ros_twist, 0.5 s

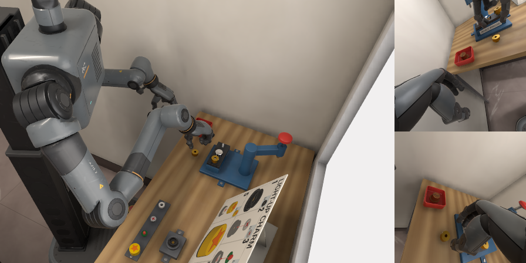R 457 24 79, 1 -1 -100, 86 51 1, 39, tips 17 19 123, 26 74 124, 6 75 124, -13 40 66. L 314 236 44, -10 -1 -99, -99 -5 10, 40, tips 17 -18 123, 26 -75 124, 6 -75 125, -13 -40 67. Base. Camera 385 -759 932, 6 70 -71, 100 -2 6

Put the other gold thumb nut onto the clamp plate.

right_twist: {linear: {x: -0.011, y: 0.012, z: -0.022}, angular: {x: 0.00, y: 0.00, z: 0.17}}
right_gripper: {position: 0.039}
right_thumb: {thumb_x: 0.000, thumb_y: 0.000, thumb_z: 0.000}
right_index: {index_x: 0.000, index_y: 0.000, index_z: 0.000}
right_middle: {middle_x: 0.000, middle_y: 0.000, middle_z: 0.000}
right_ring: {ring_x: 0.000, ring_y: 0.000, ring_z: 0.000}
left_twist: {linear: {x: 0.000, y: 0.000, z: 0.000}, angular: {x: 0.00, y: 0.00, z: 0.00}}
left_gripper: {position: 0.041}
left_thumb: {thumb_x: 0.000, thumb_y: 0.000, thumb_z: 0.000}
left_index: {index_x: 0.000, index_y: 0.000, index_z: 0.000}
left_middle: {middle_x: 0.000, middle_y: 0.000, middle_z: 0.000}
left_ring: {ring_x: 0.000, ring_y: 0.000, ring_z: 0.000}
cmd_vel: {linear: {x: 0.000, y: 0.000}, angular: {z: 0.000}}
